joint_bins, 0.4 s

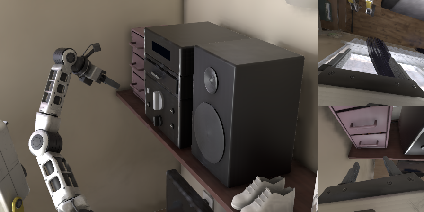R joints 123 -12 45 51 73 98 11, 439 -443 666, 20 -77 -60, -97 -26 1, 70. L joints 166 17 -147 60 -24 115 -160, 376 222 580, 0 0 -100, 0 100 0, 110. Torso joints 471. Camera -1048 -1 1208, 85 -36 -38, -39 -92 0

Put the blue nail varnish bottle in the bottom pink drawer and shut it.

done
